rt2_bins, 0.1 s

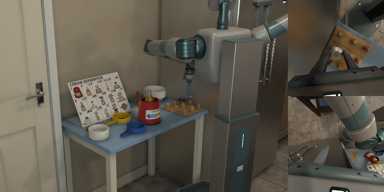R 132 -397 618, 0 0 -100, 0 100 0, 60. L 484 -124 82, 0 0 -100, -77 64 0, 57. Base. Camera -1439 1389 883, 82 -48 -32, -51 -86 0

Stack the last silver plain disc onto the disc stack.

0 128 128 128 128 128 128 136 125 143 139 128 128 128 150 128 128 128
